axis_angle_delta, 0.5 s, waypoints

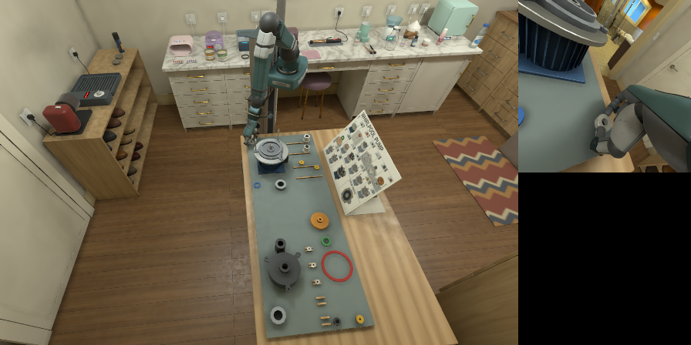R 19 -483 894, 9 -2 -100, -24 -97 0, 14, tips 17 26 107, 18 66 108, 6 45 63. Base. Camera 455 -1424 1921, -24 58 -78, 93 38 0

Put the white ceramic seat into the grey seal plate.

position: 1.3 -0.9 11.2; rotation: -0.12 0.04 0.99 1.6; gripper: 0.0; thumb: 0.0 0.4 -0.2; index: 0.1 -0.7 -0.3; middle: 0.0 0.0 0.0
base: 0.0 0.0 0.0
